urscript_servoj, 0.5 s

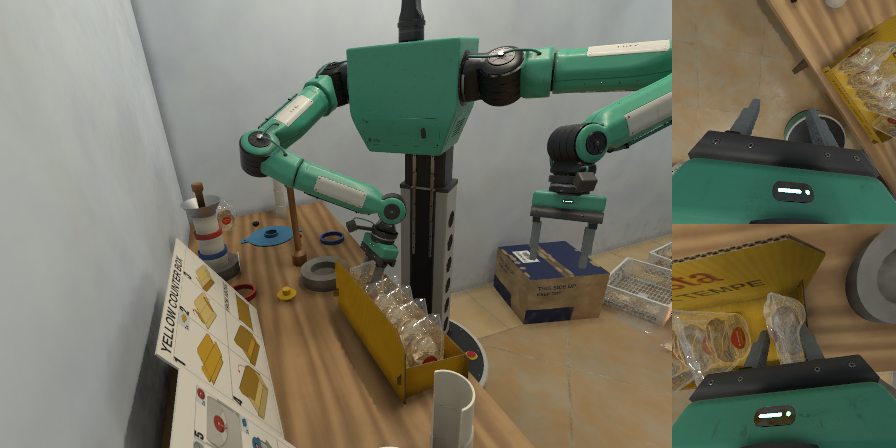R joints 72 3 -118 104 -128 86 -31, 409 28 84, 29 -21 -93, -59 -81 0, 44. L joints 53 94 -73 132 -116 61 -131, 415 440 257, 30 1 -95, 5 -100 0, 69. Torso joints 779. Base. Camera 1131 438 621, -75 -52 -40, -54 84 -8
servoj([1.2506, 0.0584, -2.0532, 1.8120, -2.2339, 1.5057, -0.5454]) # right
rq_move(153) # right
servoj([0.9237, 1.6327, -1.2814, 2.3064, -2.0277, 1.0714, -2.2895]) # left
rq_move(96) # left
set_torso([0.779])
set_base([0.000, 0.000, 0.0000])

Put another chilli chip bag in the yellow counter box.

servoj([1.2963, 0.0704, -2.0164, 1.8685, -2.1878, 1.5443, -0.5426]) # right
rq_move(116) # right
set_base([0.000, 0.000, 0.0004])
